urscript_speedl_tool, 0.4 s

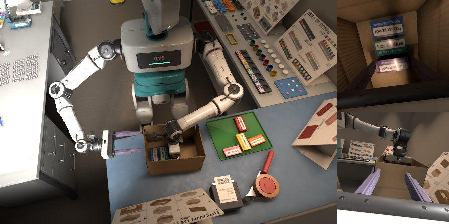R -156 924 428, 100 0 9, 9 1 -100, 76. L 11 1046 418, 0 100 0, -11 0 99, 107. Base. Camera 1086, -1 84 54, 100 1 0

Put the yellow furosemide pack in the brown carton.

speedl(in_tool([0.000, 0.000, 0.000, 0.00, 0.00, 0.00]), a=5) # right
rq_move(104) # right
speedl(in_tool([0.000, 0.000, -0.232, 0.00, 0.00, 0.00]), a=5) # left
rq_move(42) # left
set_base([0.000, 0.000, 0.000])
